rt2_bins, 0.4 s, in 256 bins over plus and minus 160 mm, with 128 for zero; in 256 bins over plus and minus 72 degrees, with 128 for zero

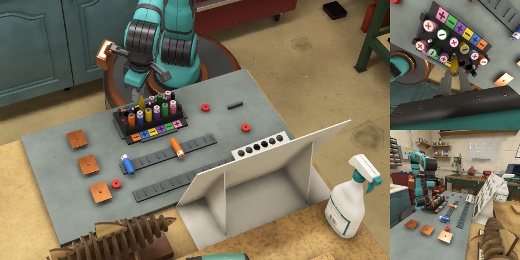R 575 -260 107, -4 -6 -100, 82 -57 0, 18. Base. Camera 1774 -478 1411, -61 20 -77, 26 96 5

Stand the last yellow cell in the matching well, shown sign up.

0 133 133 124 129 127 134 218 128 128 128
